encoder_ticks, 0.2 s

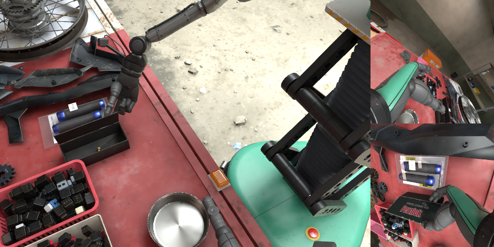R joints 21 24 -6 45 69 -39 85, 553 -349 80, 71 65 -28, 1 -40 -92, 58, tips 16 6 125, 24 77 125, 7 82 125, -10 42 60, -21 40 55. L joints 14 22 -6 89 88 -40 24, 574 137 359, 18 -97 -14, -97 -20 13, 96, tips 15 12 123, 21 -106 124, 4 -106 125, -13 -107 122, -28 -104 102. Torso joints 278. Camera 652 301 841, -29 -54 -79, -88 47 0
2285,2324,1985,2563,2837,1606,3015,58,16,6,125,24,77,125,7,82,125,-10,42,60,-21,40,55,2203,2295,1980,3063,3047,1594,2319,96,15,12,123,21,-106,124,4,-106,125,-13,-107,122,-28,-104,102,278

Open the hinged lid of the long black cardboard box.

2285,2324,1984,2564,2834,1605,3018,44,16,13,124,24,79,126,6,80,126,-11,42,59,-21,40,55,2204,2295,1979,3062,3047,1593,2319,96,15,12,123,21,-106,124,4,-106,125,-13,-107,122,-28,-104,102,278
